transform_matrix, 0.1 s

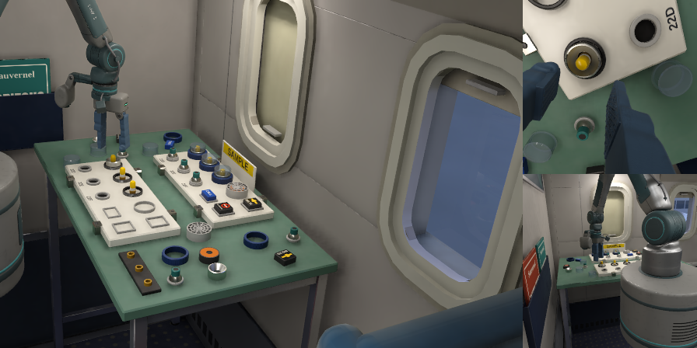R 427 196 77, -2 2 -100, -76 65 3, 50. Base. Camera -18 -1403 755, 47 78 -41, 88 -47 9
matrix: -0.653 -0.757 -0.023 0.427 -0.758 0.652 0.019 0.196 0.000 0.030 -1.000 0.077; gripper: 0.050
base: 0.000 0.000 0.000

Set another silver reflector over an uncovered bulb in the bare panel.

matrix: -0.541 -0.841 -0.026 0.432 -0.841 0.541 0.015 0.253 0.002 0.030 -1.000 0.072
